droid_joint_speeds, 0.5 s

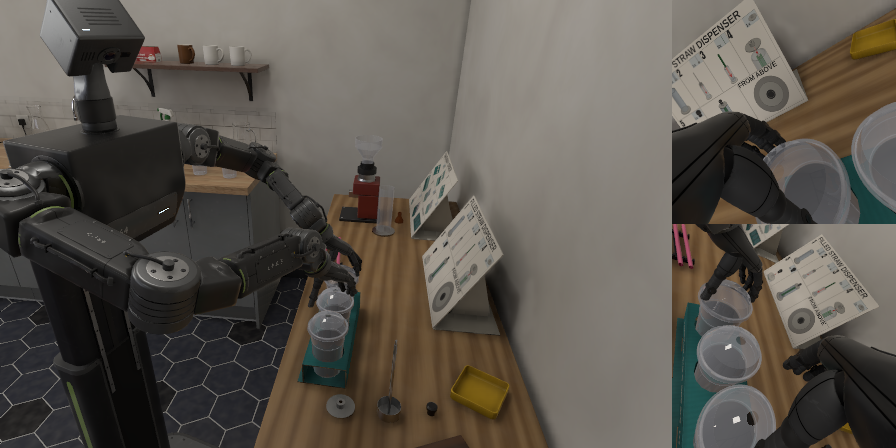R joints 74 6 -93 83 64 -48 24, 483 160 225, -6 2 -100, 50 87 -1, 81, tips 13 -12 103, 18 87 105, 3 91 105, -11 91 102, -23 88 86. L joints 0 70 -27 119 22 -61 83, 441 362 159, 7 -11 -99, -87 -50 -1, 76, tips 13 6 105, 18 -83 105, 3 -84 105, -11 -79 102, -23 -78 90. Torso joints 927. Base. Camera 786 -600 808, -32 84 -43, 93 37 2

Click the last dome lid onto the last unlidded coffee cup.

[0.00, 0.00, 0.00, 0.00, 0.00, 0.00, 0.00, 0.00, 0.000, 0.000, 0.000, 0.000, 0.000, 0.000, 0.000, 0.000, 0.000, 0.000, 0.000, 0.000, 0.000, 0.000, 0.000, 0.00, -0.02, -0.01, -0.02, -0.02, 0.01, 0.00, 0.23, 0.000, 0.000, 0.000, 0.000, 0.000, 0.000, 0.000, 0.000, 0.000, 0.000, 0.000, 0.000, 0.000, 0.000, 0.000, 0.000, 0.000, 0.000, 0.000]
